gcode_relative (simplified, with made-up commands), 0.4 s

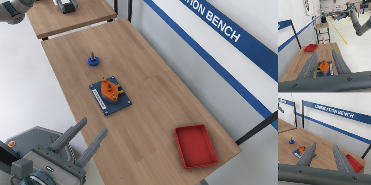R 422 -451 417, 81 51 -30, 54 -84 1, 55. L 567 163 387, 2 -97 -24, -100 -3 1, 48. Camera 384 -684 910, 35 46 -82, 86 -51 8

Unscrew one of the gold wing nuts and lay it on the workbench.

T1 G91 G1 X54.7 Y4.5 Z-74.1 A-2.6 B5.4 C-4.8 S55.1
T2 G91 G1 X9.9 Y-68.8 Z-50.6 A16.2 B0.1 C-0.2 S48.3
